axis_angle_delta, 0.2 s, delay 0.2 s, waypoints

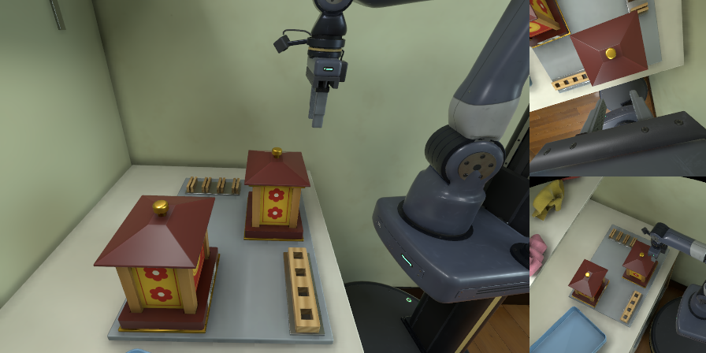R 363 -87 302, 0 -2 -100, -16 -99 2, 46. Base. Camera 563 449 477, -15 -85 -50, -99 15 4

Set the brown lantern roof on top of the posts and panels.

done
